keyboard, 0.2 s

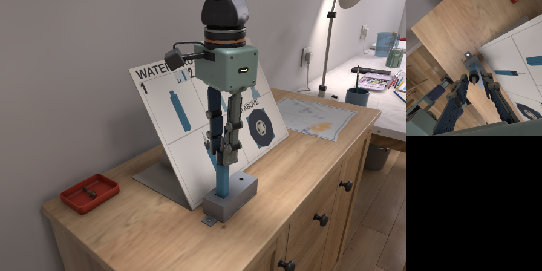R 30 274 498, -1 100 0, -52 -1 85, 32. Base. Camera 417, -1 45 89, 100 2 0

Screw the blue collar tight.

> q24
